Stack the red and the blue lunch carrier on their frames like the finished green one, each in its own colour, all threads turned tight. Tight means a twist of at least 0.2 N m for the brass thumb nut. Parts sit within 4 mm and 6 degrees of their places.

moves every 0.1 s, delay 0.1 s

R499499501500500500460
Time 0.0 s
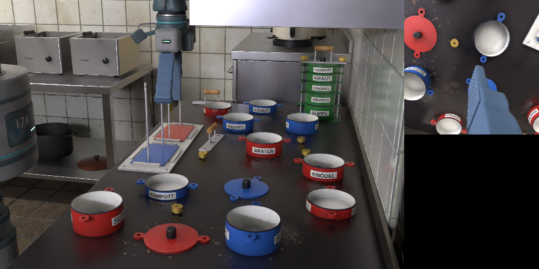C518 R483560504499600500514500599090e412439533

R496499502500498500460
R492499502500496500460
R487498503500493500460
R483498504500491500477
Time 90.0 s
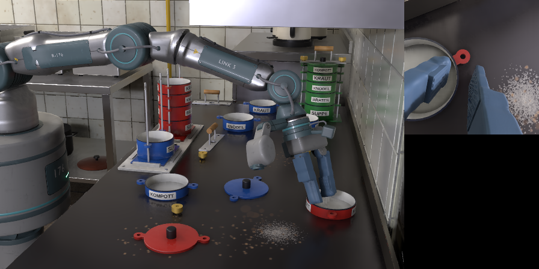C518 R562612480525589461418499443027e458534537

hold
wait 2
R497498501
hold
hold
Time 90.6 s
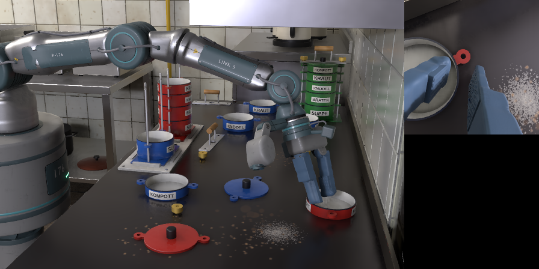C518 R561612480526588461418499443027e458533537

hold
R498498501499503499500
R499497501497506499500
R499496501495510498500
R498496501493513498500
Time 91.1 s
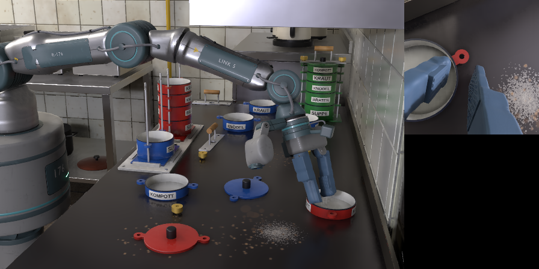C518 R561611480525588459415499447027e458533538

R496495503492515497500
R494495507491516497500
R492497510491515496500
R491498512491512496500
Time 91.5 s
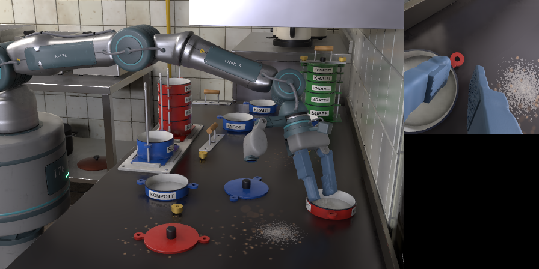C518 R561610481518582445406497465027e460536543

R492499511493509497500
R494500509495507498500
R496500505
R497499502499501499500
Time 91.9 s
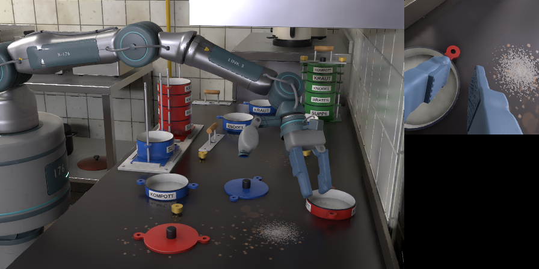C518 R558610485513575435402499479027e461534548

hold
hold
R499505502
R498512502500500501500
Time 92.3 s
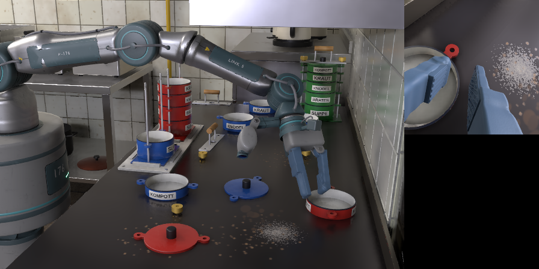C518 R558610485513574434402499480027e461533549

R499515502
R501512502
R502509502
R502507502
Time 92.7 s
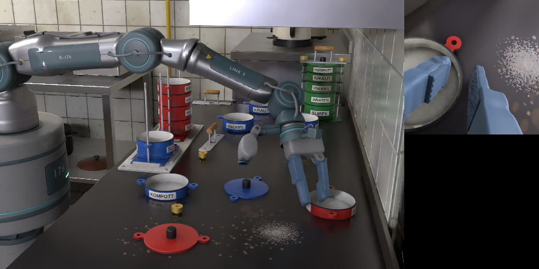C518 R558616486512574434402498480027e462539549

R502505501
R501504501
hold
hold
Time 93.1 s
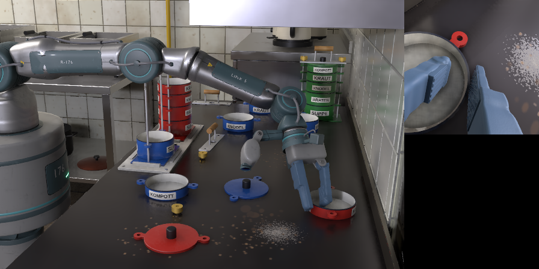C518 R560619486512574434402498480027e463544549

hold
R498499500500500500473
hold
hold
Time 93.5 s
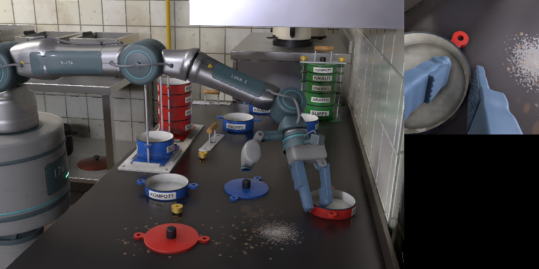C518 R560619486512574434402498480027e463545549

hold
hold
hold
hold
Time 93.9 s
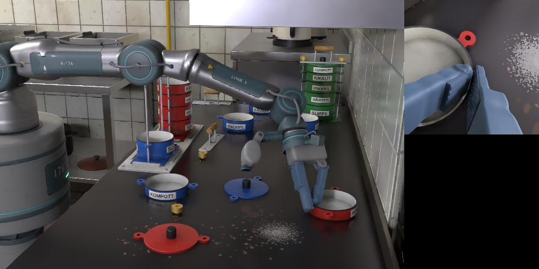C518 R560619486512574434402498480002e463545549

hold
R498489501
R498481502
R496479509499500499500
R493485518497500500500
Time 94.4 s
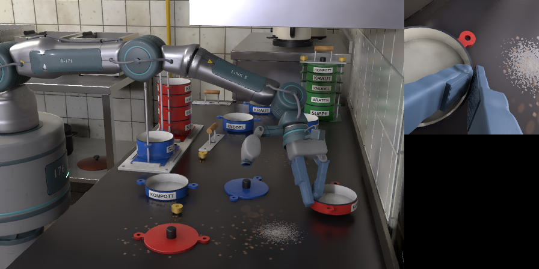C518 R560615486512574434402498480002e462543549

R489490532495501500500
R485495543493501500500
R481497550493501500500
R478498552493501501500
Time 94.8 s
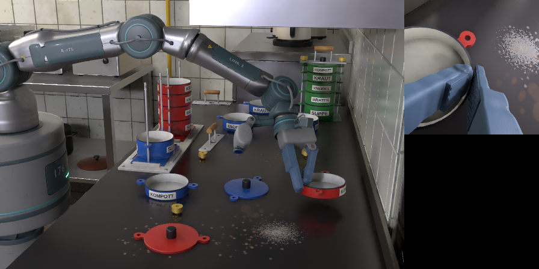C518 R556612500512569428402497481002e462530557

R475495552495500501500
R473493551496500501500
R471487549497499500500
R471484548
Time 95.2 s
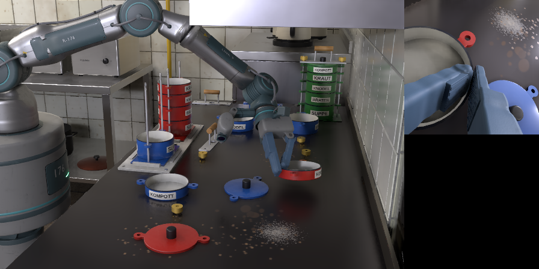C518 R546611521512563423402495480002e459518570

R471479546500499500500
R471476545501499501500
R471473544502499501500
R472471543503500502500
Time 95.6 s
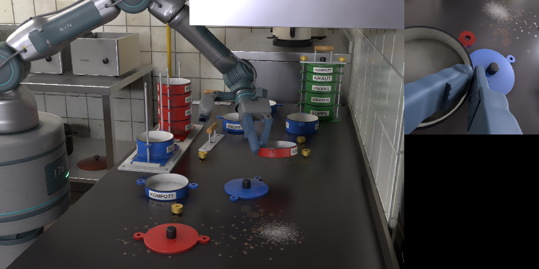C518 R535603541514562423403495478002e453504581

R473469542503500502500
R473469541503500502500
R473468541503499501500
R473468541504499501500
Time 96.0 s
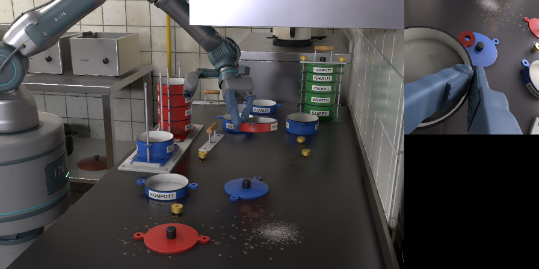C518 R524591558514565426403494476002e443491589

R472469541504499501500
R471470541503499501500
R469472541503499501500
R468473541503499501500
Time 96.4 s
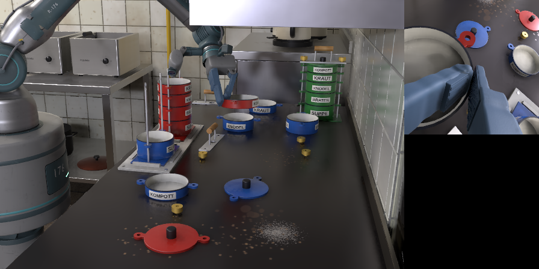C518 R513579575515568428404494474002e432480595

R466474540503499500500
R466475540503498500500
R465475540504498500500
R465476541504498500500
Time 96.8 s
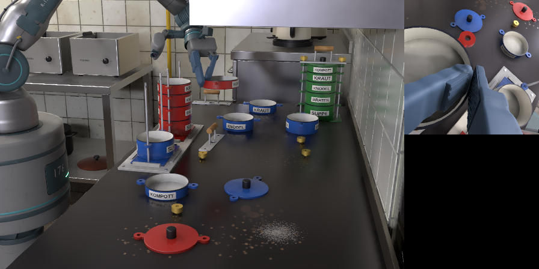C518 R500569592517571431404495471002e419472600

R464476540503498500500
R465477540503498500500
R468479537503498500500
R472481532
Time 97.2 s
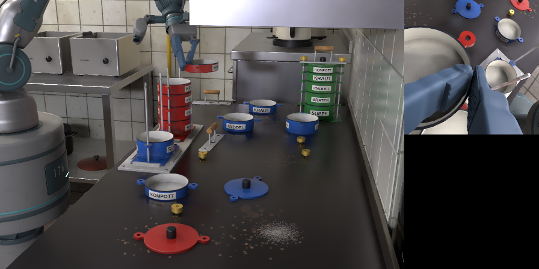C518 R486560609520573435405497468002e407466602

R478485525502499500500
R485489517502499500500
R492494508
hold
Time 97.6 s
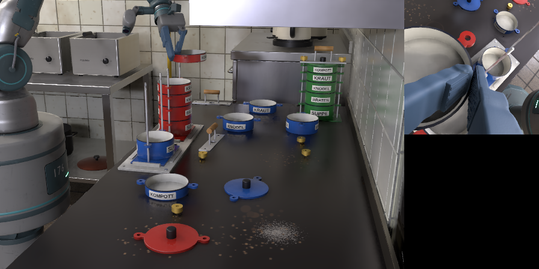C518 R478555618521574437406498466002e401463604

R499498500
hold
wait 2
R500498498
hold
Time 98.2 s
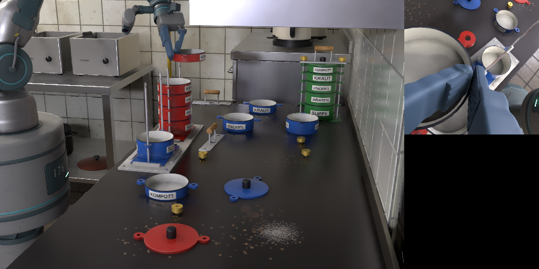C518 R478555618521574437406498466002e400463604

hold
R499499499
hold
hold
R493498500
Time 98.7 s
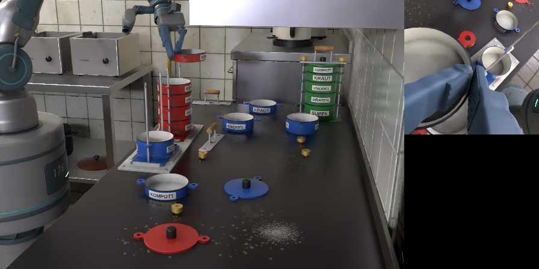C518 R478555618521574437406498466002e401463604

R486498502
R478498503
R475500504
R476506504501501500500
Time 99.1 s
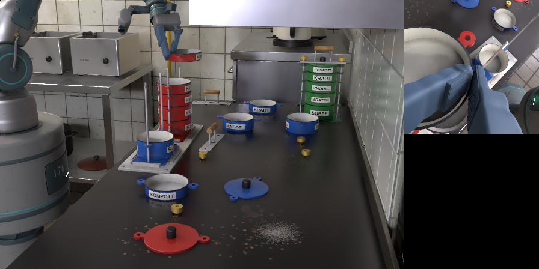C518 R473555619522574437406498466002e398462603

R481510503
R489513501
R495514500
R499512499
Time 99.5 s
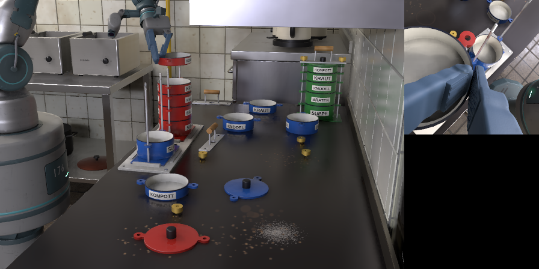C518 R466559620521575437406498466002e395461604

R499509499
R499507499
R499507499
R499504500
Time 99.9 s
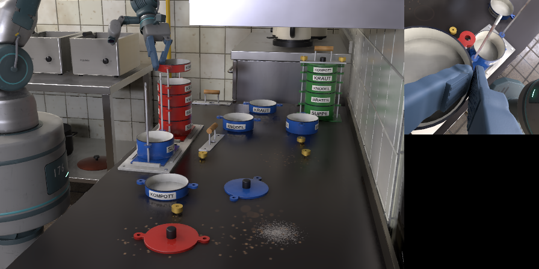C518 R466564620521575437406498467002e397462605

hold
hold
hold
R499506499
R499514499
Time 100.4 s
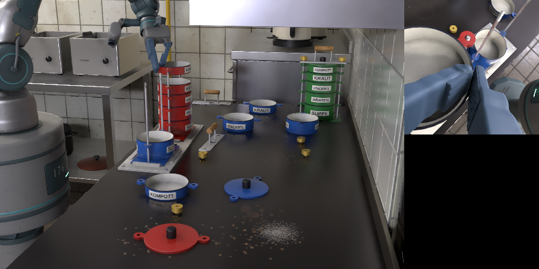C518 R466565621521575437406498466002e397463606

R499516499
R499512499
R499508499
R499505499
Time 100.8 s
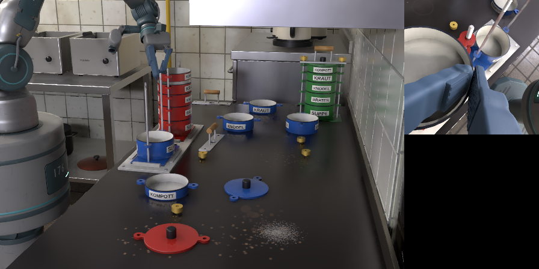C518 R466571620521575437406498466002e400464608

R499502500
hold
hold
R499499500
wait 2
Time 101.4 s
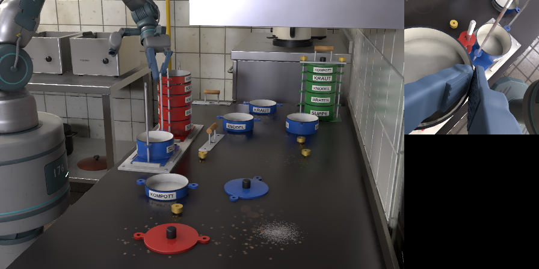C518 R466573620521575437406498466002e400465609

R499499499
R499498499
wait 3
R499498500500500500512
R499499499
R499499499
hold
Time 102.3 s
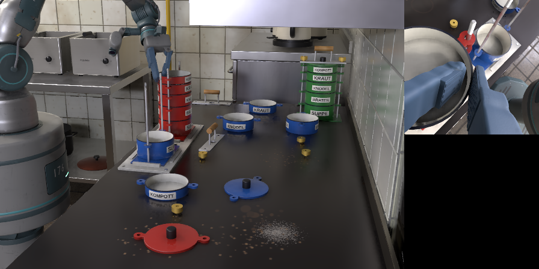C518 R466573620521575437406498466018e400465609

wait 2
R497492499
R495483498500500500522
R496474496
R498469492501500500500
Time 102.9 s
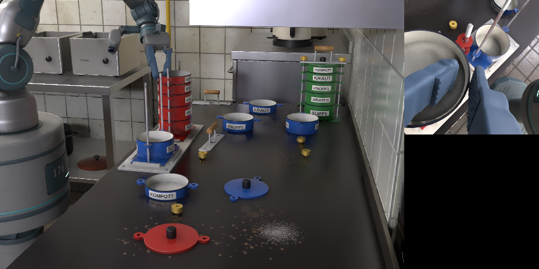C518 R465570620521575437406498466018e399464607

R500469480502501500500
R500474466504502501500
R500483453506502502500
R501491446507502502500
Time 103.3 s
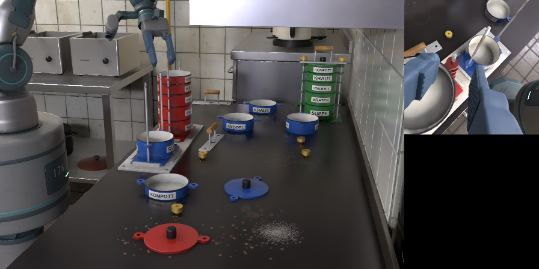C518 R465558613519577439405498467040e393458598

R502499443507502502500
R504504443506502502500
R507509445506502502500
R509512445506502502500
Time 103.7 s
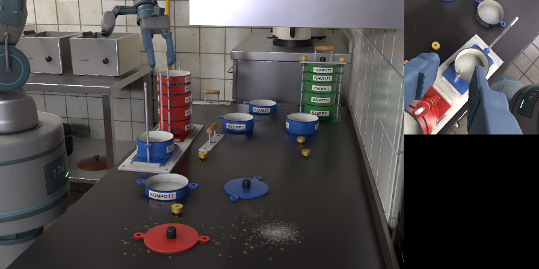C518 R466558590515584447405498470040e386454584

R511514446507502502500
R511515446507502501500
R510516446506502501500
R509517446506502501500
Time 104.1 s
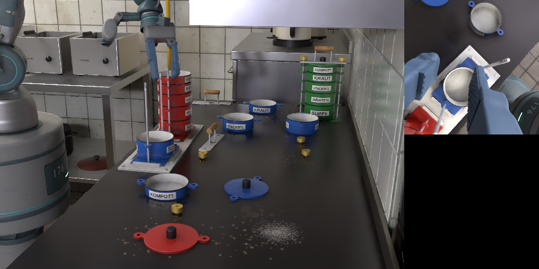C518 R470563568511589456404498472040e386453577

R508518447506502501500
R506518447506502501500
R505518446506501501500
R504519446506501501500
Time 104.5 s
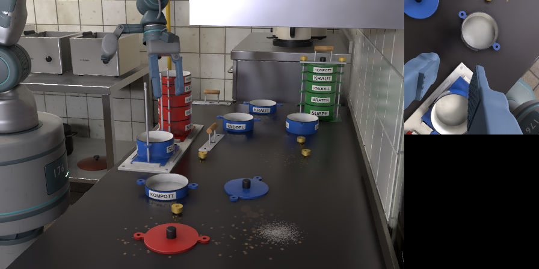C518 R473571547508593464403499475040e391454571

R503519446506502501500
R502519446506502501500
R503519446506502501500
R503519446505502501500
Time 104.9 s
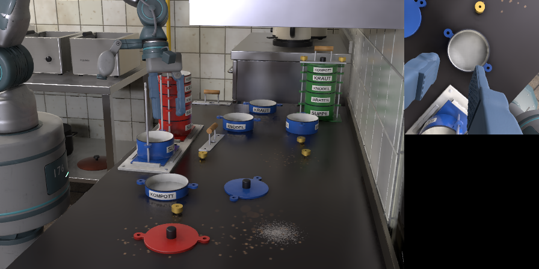C518 R474579525506596474403499477040e399457562

R503519447505502501500
R502519447506501501500
R503519447506501501500
R503519447506502501500
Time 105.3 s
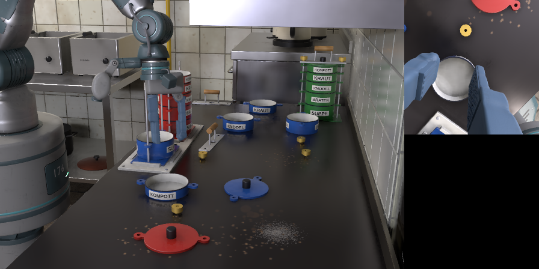C518 R475587503503598483402500479040e407463548

R504519447506502501500
R504519447506502501500
R505520449505502501500
R505522451505502501500
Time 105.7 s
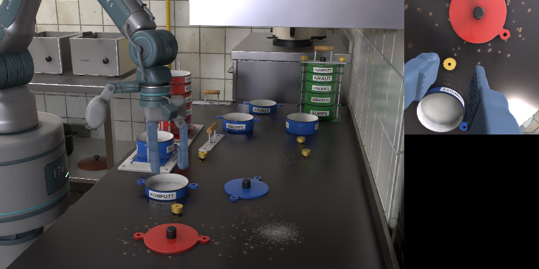C518 R476595481501600493402500482040e415474532

R505525458504502501500
R504527468503501501500
R502524483
R500519494500500500500
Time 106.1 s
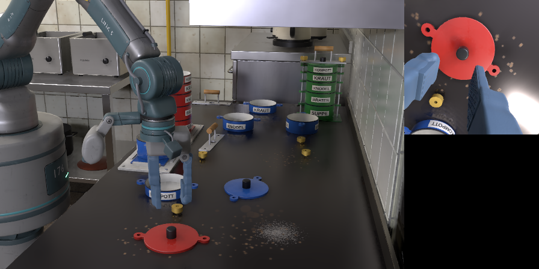C518 R478606463499600500401499484040e421488517

R500510500
hold
hold
hold
